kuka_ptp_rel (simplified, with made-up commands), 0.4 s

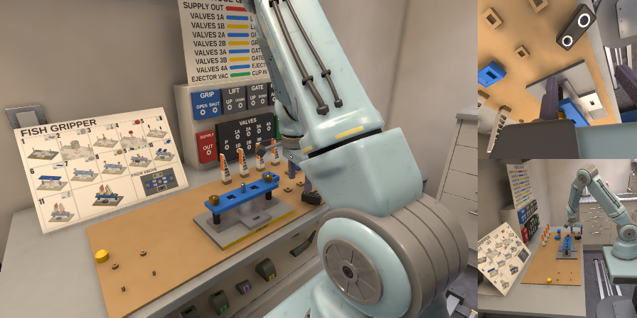R joints 5 33 -37 122 22 41 31, 407 -237 96, 0 -1 -100, -96 29 0, 69. Torso joints 515. Base. Camera -29 252 410, 76 -53 -37, -59 -80 -6

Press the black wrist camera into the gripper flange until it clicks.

PTP_REL {A1 11.91, A2 -0.12, A3 11.88, A4 0.22, A5 -5.98, A6 -5.77, A7 -28.31}
